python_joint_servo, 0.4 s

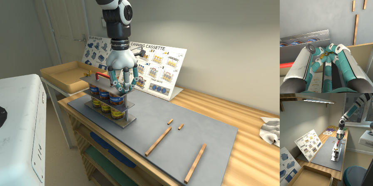R joints -30 14 128 0 37 163, 409 205 1006, 1 0 -100, -68 -73 0, 10, tips 0 -17 145, 16 -11 146, 9 7 146, 2 10 145, -8 5 144. Torso joints 753. Base. Camera 227 -247 1252, 43 76 -48, 87 -49 -1
arm.servo_j([-0.530, 0.246, 2.235, -0.004, 0.654, 2.849])
arm.gripper.move(0.010)
arm.move_thumb(0.000, -0.017, 0.145)
arm.move_index(0.016, -0.011, 0.146)
arm.move_middle(0.009, 0.007, 0.146)
arm.move_ring(0.002, 0.010, 0.145)
arm.move_little(-0.008, 0.005, 0.144)
torso.move(0.753)
base.move(0.000, 0.000, 0.000)

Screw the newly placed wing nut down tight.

arm.servo_j([-0.531, 0.246, 2.231, -0.005, 0.659, 2.894])
arm.gripper.move(0.000)
arm.move_thumb(0.000, -0.013, 0.143)
arm.move_index(0.009, -0.005, 0.142)
arm.move_middle(0.003, 0.001, 0.141)
arm.move_ring(0.005, 0.003, 0.141)
arm.move_little(-0.001, 0.004, 0.140)
